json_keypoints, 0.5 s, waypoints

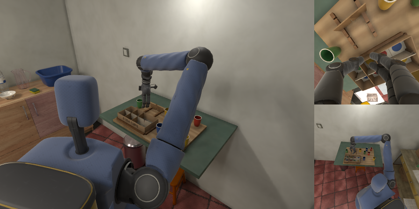R 801 5 132, 2 8 -100, -89 -46 -6, 13, tips 0 -19 176, 15 17 178, -15 18 178. Camera -330 -344 803, 85 19 -49, 23 -97 2
{"arm": {"points": [798.6, -4.5, 251.1, 816.3, 12.9, 132.5, 786.6, -2.4, 130.6], "thumb": [0.0, -18.5, 176.1], "index": [15.2, 17.2, 178.0], "middle": [-15.2, 17.7, 178.4]}}

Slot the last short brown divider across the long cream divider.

{"arm": {"points": [871.7, -38.3, 254.6, 885.4, -34.1, 134.2, 852.0, -30.6, 135.3], "thumb": [0.0, -17.9, 176.1], "index": [15.2, 17.2, 178.3], "middle": [-15.2, 17.3, 178.3]}}
